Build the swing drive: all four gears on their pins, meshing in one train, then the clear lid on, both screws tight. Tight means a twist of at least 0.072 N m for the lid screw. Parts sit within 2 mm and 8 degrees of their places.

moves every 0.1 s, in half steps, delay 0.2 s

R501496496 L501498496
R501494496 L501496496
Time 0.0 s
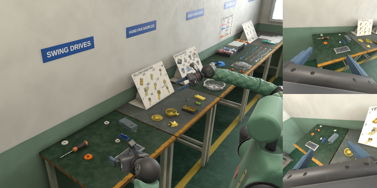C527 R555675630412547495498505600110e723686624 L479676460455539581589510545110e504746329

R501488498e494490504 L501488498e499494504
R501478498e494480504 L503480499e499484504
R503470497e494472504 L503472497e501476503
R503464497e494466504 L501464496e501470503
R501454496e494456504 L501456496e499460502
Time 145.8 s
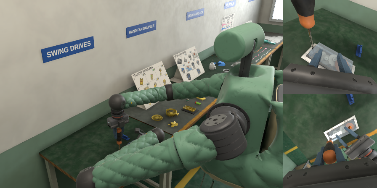C527 R465710538499600501573500568029e545683630 L475739552422557525530500595048e450689435

R501498496500388500500
R501496496501386498500
R501496496501386498500
R501498496498390499500
R501496496498390499500
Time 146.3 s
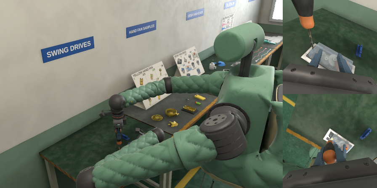C527 R465710538499600500474499597029e543672635 L475739552422557525530500595048e450689435

R501498496500390500500
R501498496500390500500
R503498497500392500500
R503496497500392500500
R503496497501392498500
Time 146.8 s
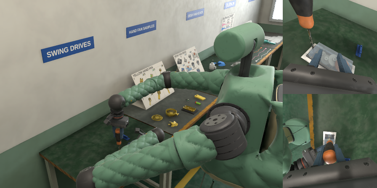C527 R465710537500600499403500525029e542664637 L475739552422557525530500595048e450689435

R504496500501394498500
R504498500500394500500
R503498499500394500500
R503496499500392500500
R503498499501394498500
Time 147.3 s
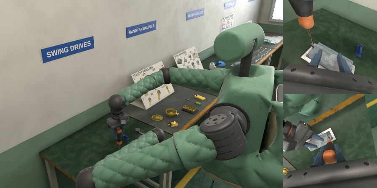C527 R466710537501600500428501431029e540656638 L475739552422557525530500595048e450689435

R502498501501396498500
R502496501500396500500
R502496501500412500500
R503496499500456500500
hold
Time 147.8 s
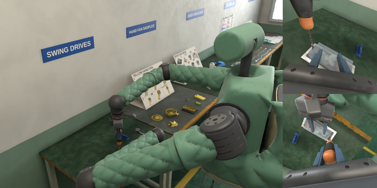C527 R466710538501600501521501402029e539650639 L475739552422557525530500595048e450689435

hold
hold
R501506498500504500500
R501512498500514500500
R501512496502550501500
